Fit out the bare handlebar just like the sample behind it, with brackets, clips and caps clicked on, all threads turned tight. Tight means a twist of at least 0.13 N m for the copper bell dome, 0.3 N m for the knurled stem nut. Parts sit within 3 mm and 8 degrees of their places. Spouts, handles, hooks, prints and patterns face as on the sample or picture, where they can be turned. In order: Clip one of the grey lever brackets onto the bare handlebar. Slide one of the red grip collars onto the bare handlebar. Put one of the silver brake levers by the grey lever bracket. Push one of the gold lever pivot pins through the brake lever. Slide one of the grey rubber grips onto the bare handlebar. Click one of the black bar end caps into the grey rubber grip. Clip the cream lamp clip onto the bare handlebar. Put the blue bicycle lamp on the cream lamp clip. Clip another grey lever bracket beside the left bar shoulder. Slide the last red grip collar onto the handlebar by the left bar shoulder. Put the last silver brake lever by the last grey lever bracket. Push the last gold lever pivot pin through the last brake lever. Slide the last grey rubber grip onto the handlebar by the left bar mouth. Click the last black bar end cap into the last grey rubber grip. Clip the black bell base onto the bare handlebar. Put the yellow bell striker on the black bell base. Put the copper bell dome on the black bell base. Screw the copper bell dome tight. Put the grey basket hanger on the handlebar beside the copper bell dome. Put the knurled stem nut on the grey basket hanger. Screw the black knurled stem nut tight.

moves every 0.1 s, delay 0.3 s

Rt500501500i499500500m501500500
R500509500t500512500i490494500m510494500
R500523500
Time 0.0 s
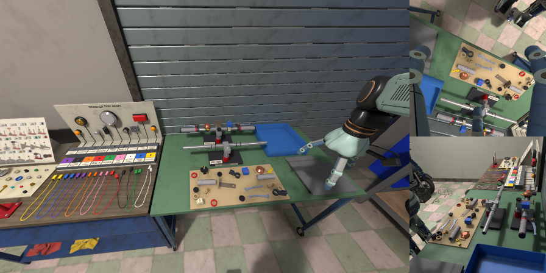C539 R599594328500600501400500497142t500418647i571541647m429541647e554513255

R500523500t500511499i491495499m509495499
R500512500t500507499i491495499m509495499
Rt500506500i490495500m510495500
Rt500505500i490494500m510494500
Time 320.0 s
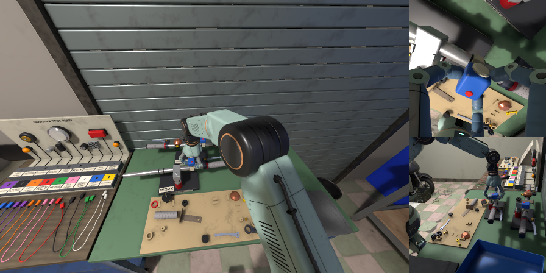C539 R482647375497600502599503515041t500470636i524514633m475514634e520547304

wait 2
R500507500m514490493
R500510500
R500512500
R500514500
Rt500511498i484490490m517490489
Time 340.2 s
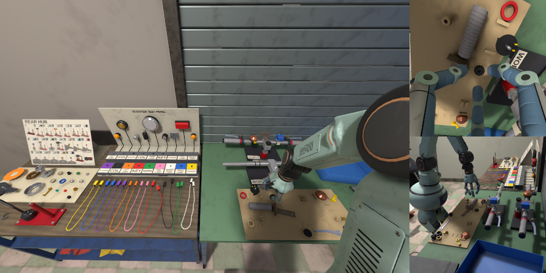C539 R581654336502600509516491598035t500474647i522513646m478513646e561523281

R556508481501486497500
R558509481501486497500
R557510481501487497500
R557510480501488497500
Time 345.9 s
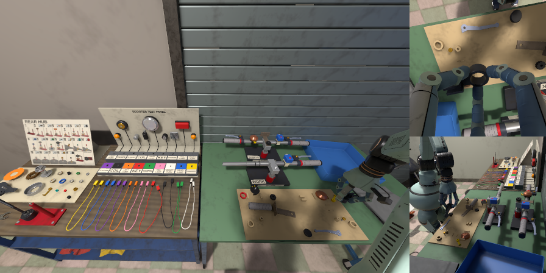C539 R642641326496599487421505561027t500478647i519511646m482511646e589534284

R469505523487481497500
R468503524487481496500
R468502524488481495500
R467501524488482494500
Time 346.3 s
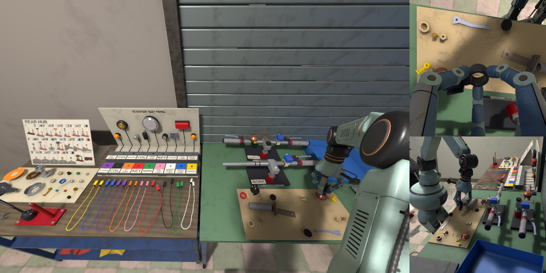C539 R628644336504594467407515532027t500478647i519511646m482511646e583540296

R466499524488482493500
R466498524489482492500
R464497525490482491500
R463495525491483490500m510493495
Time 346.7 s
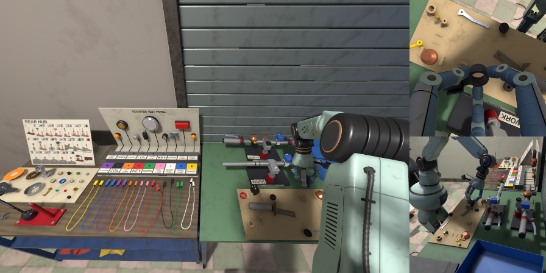C539 R615645346522586453403526501027t500479647i519511646m482511646e573547306

R460494524492483490500t500512495i487491494m512492495
R459493523493484489500t500513494i485490492m513492493
R456491523493484488500t500514494i484490492m514492493
R454490523494484487500
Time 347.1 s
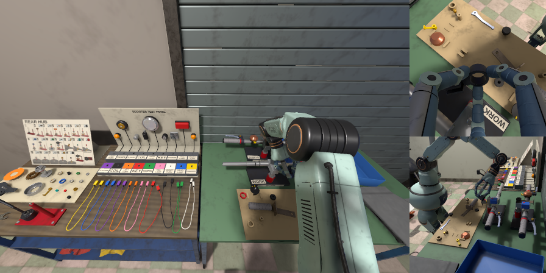C539 R600643357546573450411536471027t500479647i519511646m482511646e560554314

R452489521496484487500
R449488519497484487500
R446487517498485487500
R443487514499485487500
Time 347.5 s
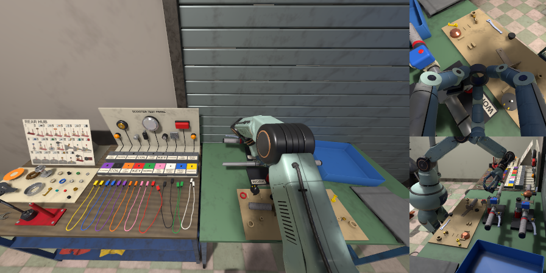C539 R582639367569558457428546448027t500479647i519511646m482511646e544560318

R439485512500485486500
R437483509502485486500
R437484504503486486500
R434483500504486486500
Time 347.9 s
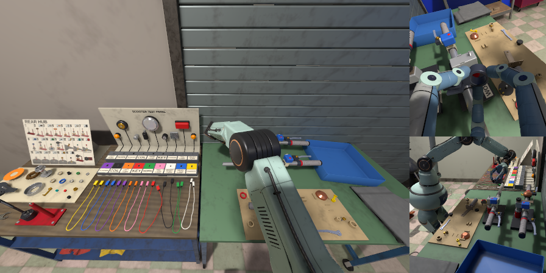C539 R559633375587542474453556432027t500479647i519511646m482511646e527566318

R433483496505487487500
R436486492506488488500
R461505494504492493500
R487527498
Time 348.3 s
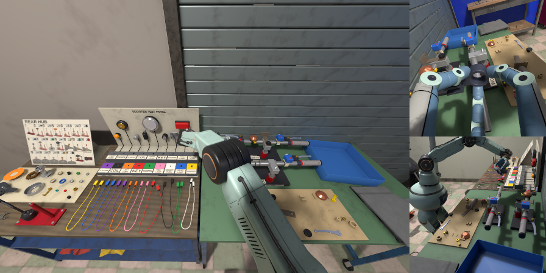C539 R534626378597525492477565427027t500479647i519511646m482511646e509572314

R501542501500500499500
R502550501t500511495i487491493m511493494
R501551501t500509496i489493495m509494496
R501547503
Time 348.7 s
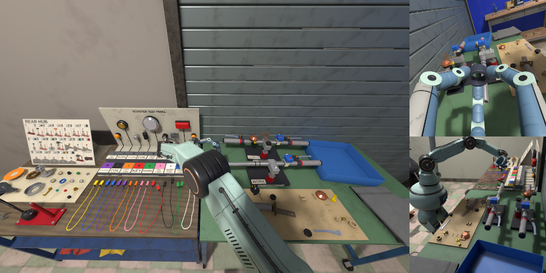C539 R513626376599512508497571430027t500479647i519511646m482511646e499580310

R503536508t500510496i488492495
R505523512i489493495
R504512509
Ri489492495
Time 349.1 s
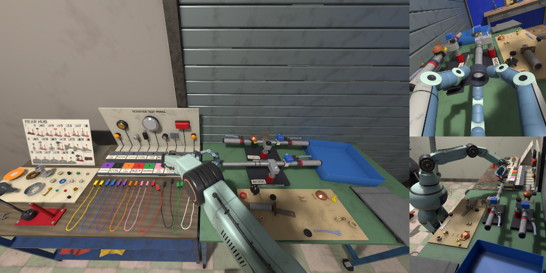C539 R513647377599511507497571430027t500479647i519511646m482511646e497597312

hold
hold
hold
R508505500501499504500
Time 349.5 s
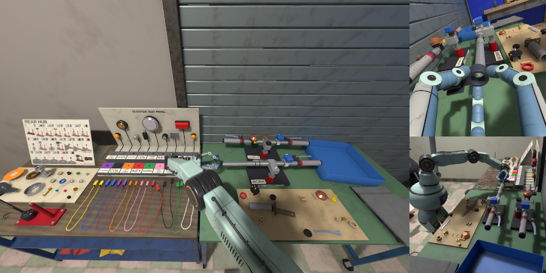C539 R514654380599511507497571430027t500479647i519511646m482511646e498606313

R516509500502499507500
R514506500i488492494m510494495
R507503500500500502500t501512495i487491493m512493494
R502502500t501510495i488492494m510494495
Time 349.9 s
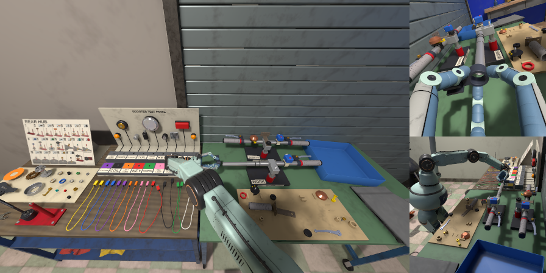C539 R516655380599513508496572430027t500479647i519511646m482511646e498603314

R501503500500500500500t501510496i489492495m509494496
R500503500500500495500
R501502500500500491500i489493495
R503501500t501511495i487492494m511493495
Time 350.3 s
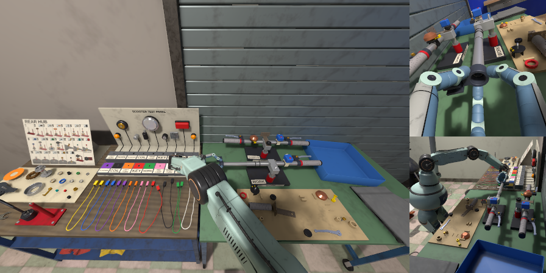C539 R520657380598518509493572431027t500479646i519511646m482511646e500599315

R505500500500500498500t501513495i486491493m512493494
Rt501510496i489493495m509494496
hold
hold
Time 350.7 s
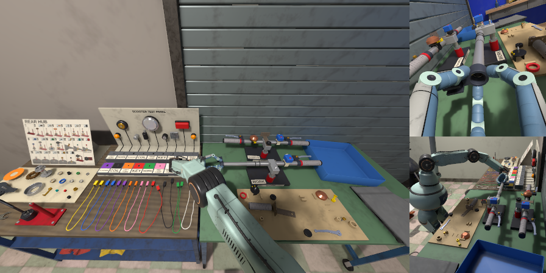C539 R520658380599510509499572431027t500478647i519511646m482511646e500604315

R507500500500502501500
R514501500500503503500
R518501500500504504500
R518501500500504504500t501512495i488492494m511494495
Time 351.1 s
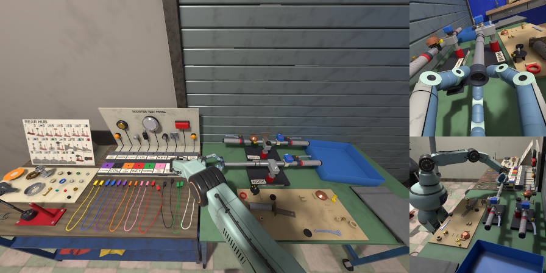C539 R521658380599509509499572431027t500479646i519511646m482511646e500604315

R519502498499503503500t501513494i486492493m512494494
R518503497499502503500t501515493i484491492m514493493
R513503497i485492493
Rt501516494i485493493m513494494
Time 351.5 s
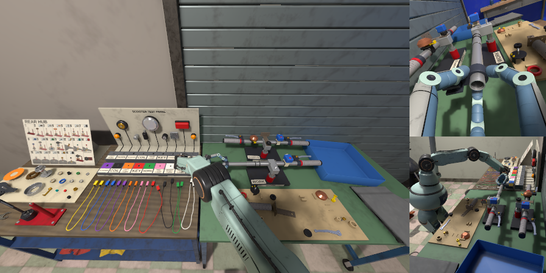C539 R528658380599514504492572431027t500478647i519510646m482510646e504600317

Rt501516494m513495494
hold
Rt500513495i489495495m510496496
R505502498500502502500t500504499i496498499m503499499
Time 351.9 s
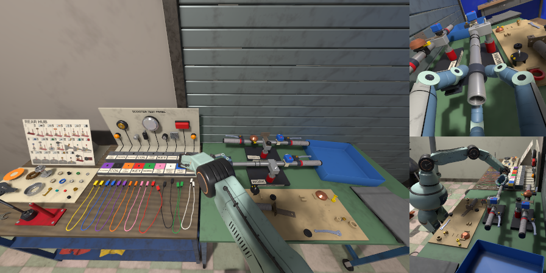C539 R533658380599516502490572431027t500476647i519509646m482508645e507596318

R509502499500505505500t500499500i501501500m499501500
R511501500500508508500t500498500i502501500m498501500
R511500501501510510500
R511499501501510510500
R511498501501511510500t500503499
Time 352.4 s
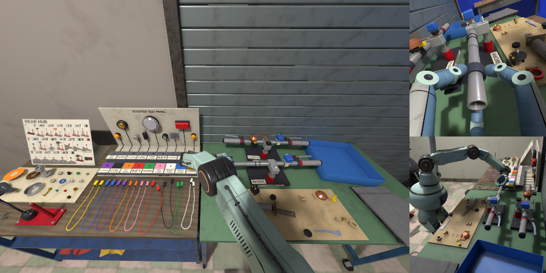C539 R535658380598520498484571432030t500472648i520509646m482509646e508596319

R511498502501511511500
R510498502501511511500t500504499
R511498501501510510500t500505499
R510498501501509509500
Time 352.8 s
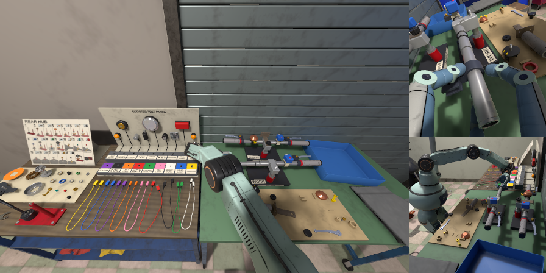C539 R539658380592535484463568437034t500471648i521509646m480509646e513594321

R506500501500506505500
R503501500500502502500t500505498
Rt500505498
hold
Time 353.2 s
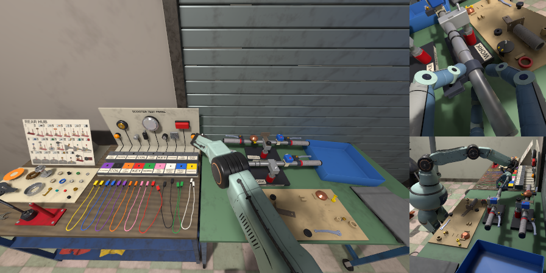C539 R543657381584547472446563444033t500472647i521509646m480509646e518593323

Rt500505499
R501501499t500502499i496500501m504500501
R506501498t500501500
R511502498501501500500i496500501
R512501499t500501500i495498500m505498500
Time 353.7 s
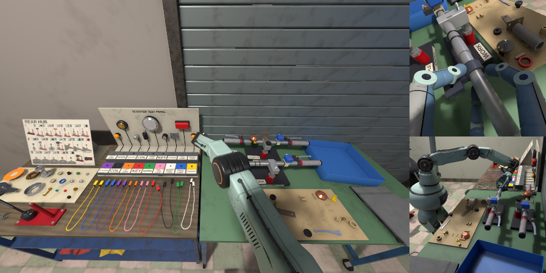C539 R543657381583547472446563444032t500473647i521509646m480509646e519594324

R511501499501500501500t500501500i495497500m505498500
R510501500502500501500i495497500m505498500
R510501499t500503499i498499499m502499499
R510501499501500500500t500507498i494497497m505496497
